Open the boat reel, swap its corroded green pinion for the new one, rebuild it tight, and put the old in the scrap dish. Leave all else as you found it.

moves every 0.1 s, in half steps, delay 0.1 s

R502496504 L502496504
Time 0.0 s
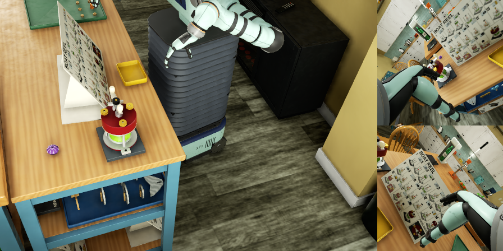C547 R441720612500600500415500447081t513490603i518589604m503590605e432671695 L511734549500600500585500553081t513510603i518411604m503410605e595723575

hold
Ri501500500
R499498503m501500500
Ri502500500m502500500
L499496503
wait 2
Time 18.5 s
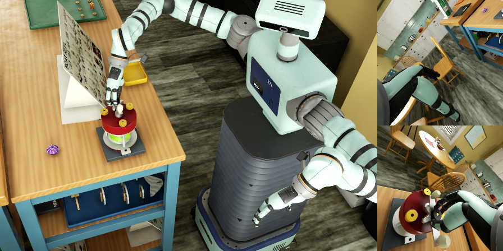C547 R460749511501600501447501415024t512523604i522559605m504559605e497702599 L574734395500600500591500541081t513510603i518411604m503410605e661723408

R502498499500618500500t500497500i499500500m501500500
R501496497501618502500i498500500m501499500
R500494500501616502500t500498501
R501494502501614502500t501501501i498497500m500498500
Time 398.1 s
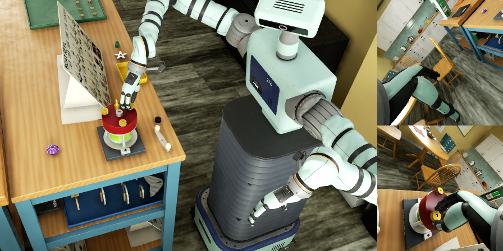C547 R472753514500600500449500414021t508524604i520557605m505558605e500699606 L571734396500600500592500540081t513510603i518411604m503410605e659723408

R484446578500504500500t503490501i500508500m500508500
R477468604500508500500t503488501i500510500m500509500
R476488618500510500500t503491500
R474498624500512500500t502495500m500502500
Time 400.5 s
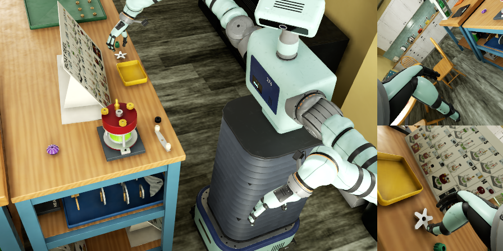C547 R446783629500600500421500438042t513512605i520566605m505566606e528706643 L571734396500600500592500540081t513510603i518411604m503410605e659723408

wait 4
R502498499
hold
hold
R504516498500494500500
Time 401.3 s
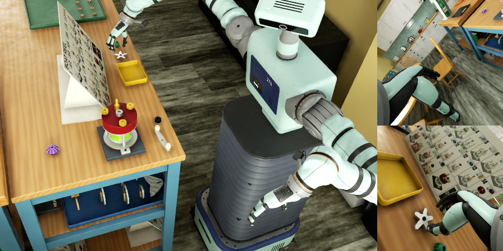C547 R446783629500600500421500438042t513512605i520566605m505566606e528706643 L571734396500600500592500540081t513510603i518411604m503410605e659723408

R505536497500488500500
R505540502e497542506
R503532501500498500500t500503500i500497500m500497500e496536505
R503520501t500509500i500492500m500491500e496522502
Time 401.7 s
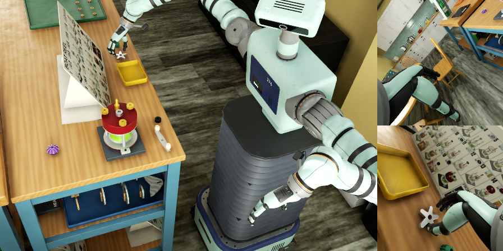C547 R447791629500600500425500434042t513512605i520566605m505566606e527714644 L571734396500600500592500540081t513510603i518411604m503410605e659723408

R503508501t500503500i500496500m500496500e498512501
Rt500507499i500497500m500497499
Rt501512498i499495499m500495498
R502498499
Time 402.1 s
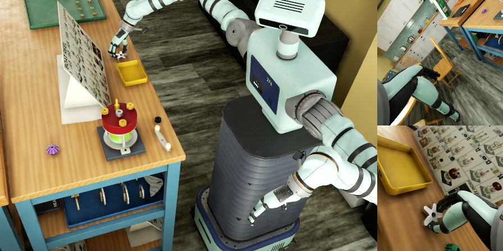C547 R447793629500600500425500434031t513518604i520561605m505561605e527715644 L571734396500600500592500540081t513510603i518411604m503410605e659723408

Rt501508499
Rt500509498m499494499
Rt500511497i500496499m499493498
hold
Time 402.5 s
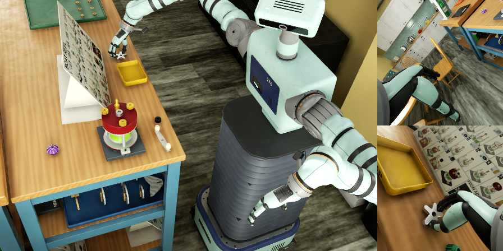C547 R447793628500600500425500434027t513521604i519559605m506561605e527715644 L571734396500600500592500540081t513510603i518411604m503410605e659723408

Rt500512497i500495499m500491497
R503492501
R502464499
R502434495
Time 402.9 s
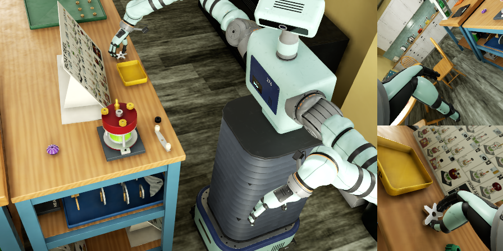C547 R447790628500600500425500434026t513521604i519558605m506560605e528713644 L571734396500600500592500540081t513510603i518411604m503410605e659723408

R506416472500498500500
R508410446500494500500t500514497
R510416432500494500500t501516496i500495499m499490497
R510422423500494500500t501518495i500494499m499489497
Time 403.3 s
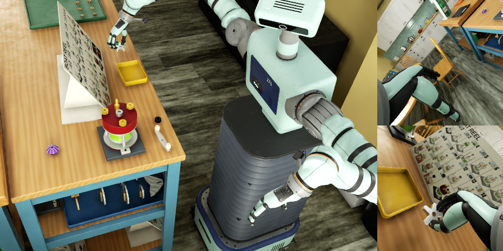C547 R448773618500600501427500432025t513521604i519558605m506560605e531704644 L571734396500600500592500540081t513510603i518411604m503410605e659723408

R509426421497492499500
R510426420497492499500i500493499m499488497
R510426420500494500500m499488496
R510426420500494500500
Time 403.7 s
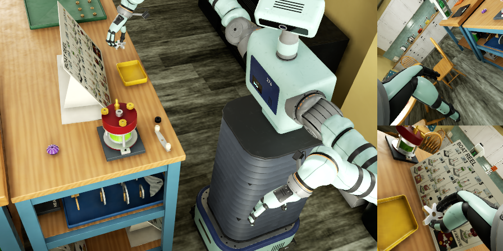C547 R450757600500600501430501428025t513521604i519557605m506560605e532701643 L571734396500600500592500540081t513510603i518411604m503410605e659723408

R510426418497494499500
R510428418497492499500
R509436414500492500500
R511446409500494500500
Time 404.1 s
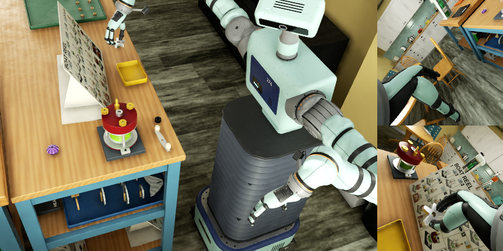C547 R452742581500600501434501425025t513521604i519557605m506560605e526704640 L571734396500600500592500540081t513510603i518411604m503410605e659723408

R513458403498494501500
R513470399498492501500
R514482396498492501500
R513492394498494501500
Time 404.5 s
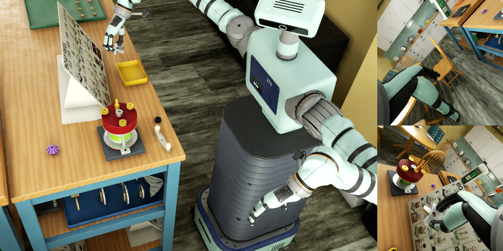C547 R454735559500600501438500421025t513521604i519557605m506560605e514708632 L571734396500600500592500540081t513510603i518411604m503410605e659723408

R513496394499494498500
R514496396499494498500
R514496396498494501500
R515496395498492501500
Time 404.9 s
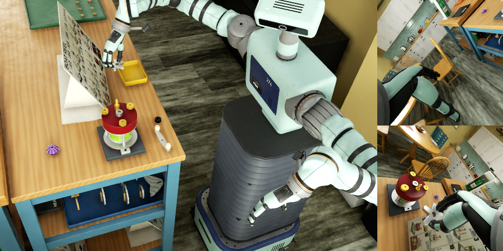C547 R456735535501600501442501419025t513521604i519557605m506560605e502712616 L571734396500600500592500540081t513510603i518411604m503410605e659723408

R515496398498492501500
R512500406498494501500
R508516428498496501500
R506534454
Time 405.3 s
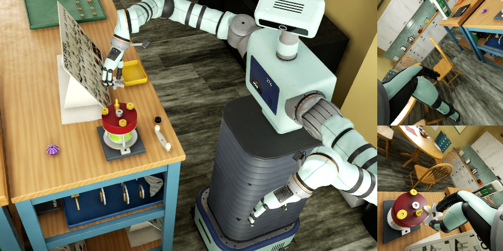C547 R458737514500600501446501416025t513521604i519557605m506560605e495713600 L571734395500600500592500540081t513510603i518411604m503410605e659723408

R503538480498498501500
R502532499
R502518504
R502506504
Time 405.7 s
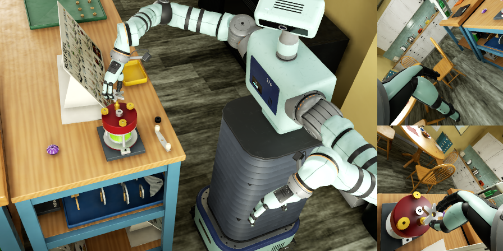C547 R458744511500600500447500415025t513521604i519557605m506560605e494717598 L571734396500600500592500540081t513510603i518411604m503410605e659723408

hold
hold
hold
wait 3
R502496504
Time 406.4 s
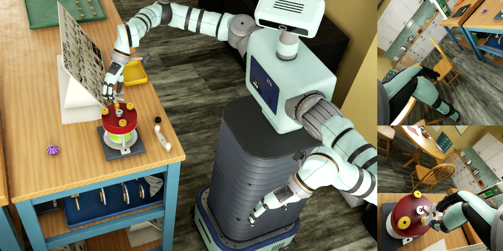C547 R458744511500600500447500415025t513521604i519557605m506560605e494718599 L571734396500600500592500540081t513510603i518411604m503410605e659723408

R503496505
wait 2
Rt500518495i501495499m498488496
hold
R499498503
R499502503
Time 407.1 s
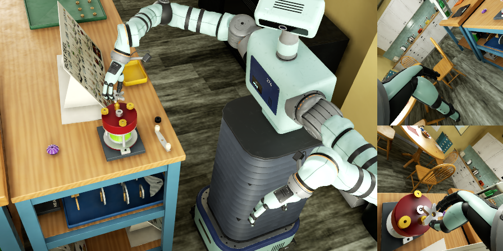C547 R458744511500600500447500415025t513521604i520557605m505560605e494718599 L571734396500600500592500540081t513510603i518411604m503410605e659723408

R497508504
R499510503
R501508502
R502504504
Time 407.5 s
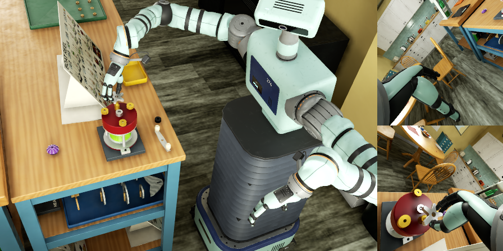C547 R458747511500600500447500415025t513521604i520557605m505560605e494719599 L571734396500600500592500540081t513510603i518411604m503410605e659723408

R502502504
hold
hold
hold
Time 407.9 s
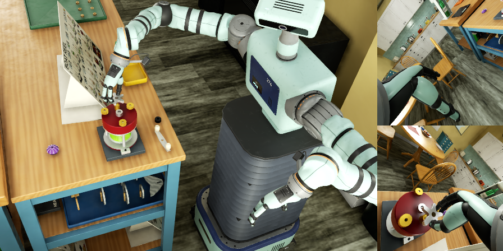C547 R458748511500600500447500415025t513521604i520557605m505560605e494719599 L571734396500600500592500540081t513510603i518411604m503410605e659723408

R501504502
R501512502
R502514504
R502510504
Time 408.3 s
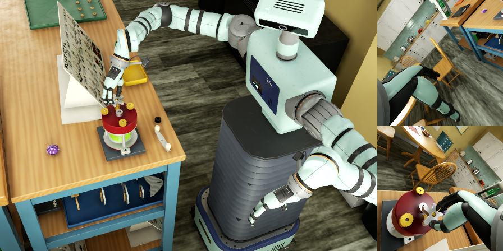C547 R458750511500600500447500415025t513521604i520557605m505560605e494720599 L571734396500600500592500540081t513510603i518411604m503410605e659723408

R502506504
R502502504500506500500
R503500505500534500500
R503498510500562500500
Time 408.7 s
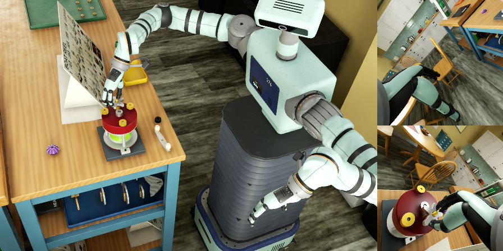C547 R458752511500600500438500422025t513521604i520557605m505560606e494720600 L571734396500600500592500540081t513510603i518411604m503410605e659723408

R503498510500570500500
R504498507500564500500t499513496i500496499m499489496
R503498505500540500500t499505499i500499500m500496499
Rt500499500i500501500m500501500
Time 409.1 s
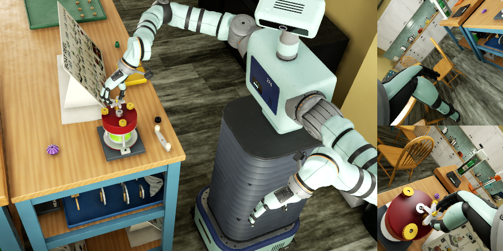C547 R458752512500600500410500456026t513521604i520557605m505561606e494715596 L572734395500600500592500540081t513510603i518411604m503410605e659723408

Rt500499500i500502500m500501500
Rt500498500i500502500m500502500
Rt500498500i500503500m500502500
Rt500494500i500506500m500505500
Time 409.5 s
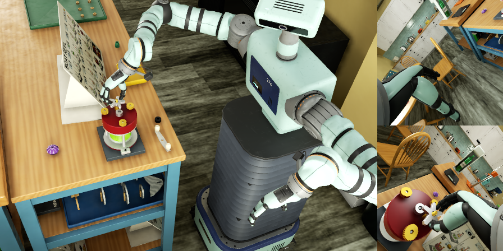C547 R458752513500600500410500456031t513519605i520560605m505564606e494715596 L571734396500600500592500540081t513510603i518411604m503410605e659723408

Rt500489500i500511500m500510500
Rm500507499
Rm500503499
hold
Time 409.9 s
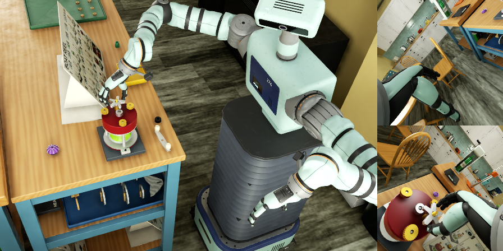C547 R458752512500600500410500456049t513509605i520570605m505571605e494715596 L571734396500600500592500540081t513510603i518411604m503410605e659723408

Rt500499500
hold
R499498503
R498498501
R498498501
R498498501
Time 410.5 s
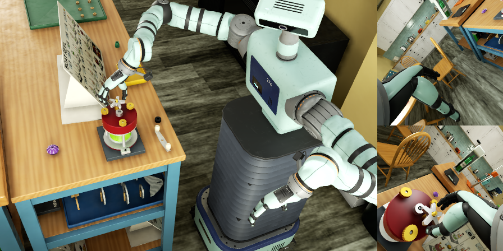C547 R458752512500600500410500456051t513508605i520570605m505571605e494716596 L571734396500600500592500540081t513510603i518411604m503410605e659723408

R497498499
R496498500
R496498500
R497498499
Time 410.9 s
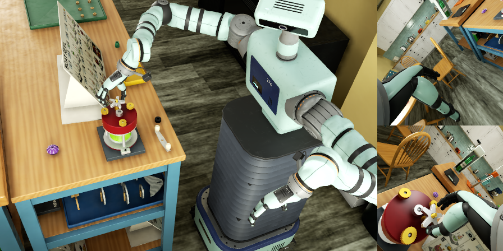C547 R457752512500600500410500456051t513508605i520570605m505571605e494716595 L571734396500600500592500540081t513510603i518411604m503410605e659723408

R504498495500498500500
R509496491500496500500
R510496484500494500500
R510498477498492501500
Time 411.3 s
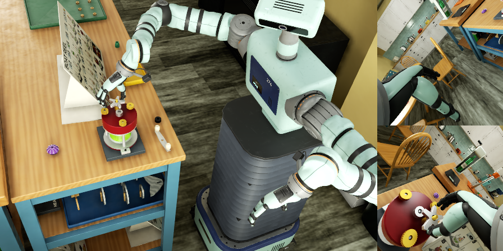C547 R457752510500600500411500454050t511508604i520570605m505571605e493716593 L571734396500600500592500540081t513510603i518411604m503410605e659723408

R504498473498490501500t503501500
R495496473500490500500
R488496477500490500500
R483498484500490500500t503503500
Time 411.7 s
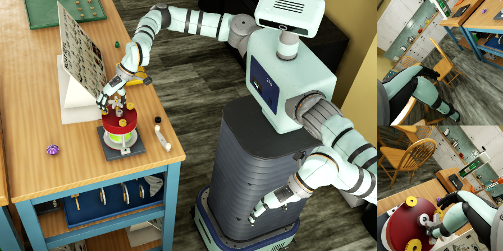C547 R457752504500600500415500448053t512506604i520570605m505571605e492717588 L572734396500600500592500540081t513510603i518411604m503410605e659723408

R478500493500492500500t502504500
R475498499498492501500t501505500
R475498508498490501500
R479498516500490500500t498505500
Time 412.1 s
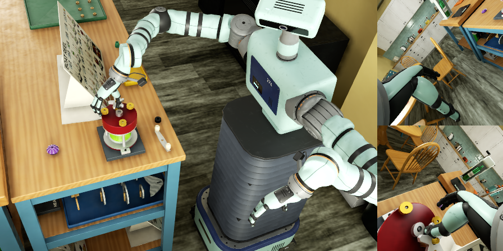C547 R452752502500600500419500442052t516506604i520570605m505571605e492719587 L572734395500600500592500540081t513510603i518411604m503410605e659723408

R485498523500490500500t496504500
R492498529499490503500t495502500
R500498531499490503500t494499500
R508498529500490500500t494496500
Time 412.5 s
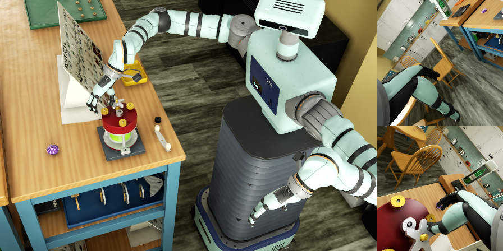C547 R449752505500600500423500436044t516514604i520570605m505571605e492720590 L571734395500600500592500540081t513510603i518411604m503410605e659723408

R517498525500490500500t495494500
R525498518500490500500t496493500
R529498512500490500500t498492500
R530498505499490498500t500493500
